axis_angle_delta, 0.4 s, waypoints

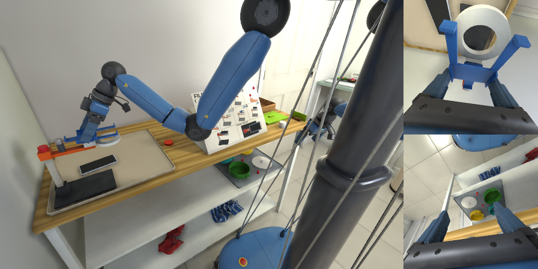R 226 -209 41, 35 0 -94, 0 100 0, 94. L 256 735 231, -13 58 -81, -98 -22 0, 80. Base. Camera -391 513 538, 83 -24 -50, -29 -96 -1

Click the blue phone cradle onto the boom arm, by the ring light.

right position: 0.0 0.0 0.0
left position: 0.0 0.1 0.4; rotation: -1.00 0.06 -0.04 0.4; gripper: 7.0
base: 0.0 0.0 0.0
